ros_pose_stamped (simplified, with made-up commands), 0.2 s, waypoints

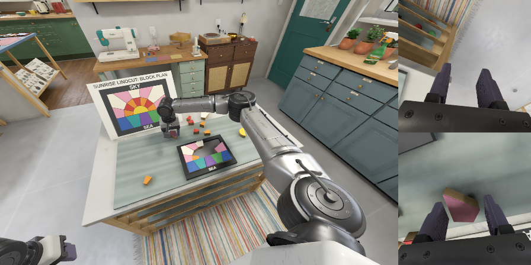R 576 -422 779, 0 1 -100, 73 69 1, 58. L 520 132 821, 0 1 -100, 35 94 1, 42. Base. Head -60 47. Camera 199 -69 1321, 34 -59 -74, -87 -50 0
right_pose: {position: {x: 0.5758, y: -0.4223, z: 0.7791}, orientation: {x: 0.395, y: 0.918, z: 0.003, w: 0.001}}
right_gripper: {position: 0.0575}
left_pose: {position: {x: 0.5201, y: 0.1316, z: 0.8208}, orientation: {x: 0.178, y: 0.984, z: 0.003, w: 0.001}}
left_gripper: {position: 0.0421}
base: {forward: 0.0000, left: 0.0000, turn_left: 0.000}
head: {pan: -1.049, tilt: 0.829}

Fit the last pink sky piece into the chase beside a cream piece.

right_pose: {position: {x: 0.5759, y: -0.4223, z: 0.7798}, orientation: {x: 0.395, y: 0.918, z: 0.004, w: 0.001}}
right_gripper: {position: 0.0375}
left_pose: {position: {x: 0.5204, y: 0.1313, z: 0.8210}, orientation: {x: 0.184, y: 0.983, z: 0.001, w: 0.002}}
base: {forward: -0.0004, left: -0.0004, turn_left: -0.001}
head: {pan: -1.047, tilt: 0.829}
